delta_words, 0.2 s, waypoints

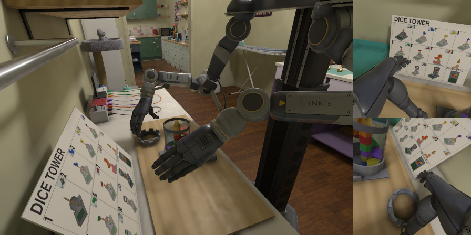R -146 425 735, 13 99 -7, -44 0 -90, 96, tips 14 -36 108, 21 128 108, 4 123 112, -16 117 112, -31 108 99. L -16 321 398, -45 77 46, 71 -1 71, 96, tips 15 24 117, 21 -117 117, 4 -118 119, -13 -118 115, -28 -113 96. Base. Camera 502, -2 46 89, 100 4 0

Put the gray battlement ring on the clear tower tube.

R right 0t500499499i501502498m500508496r503513493l500515486 Lt500500500i500500500m500500500r500500500l500498498 B500500500
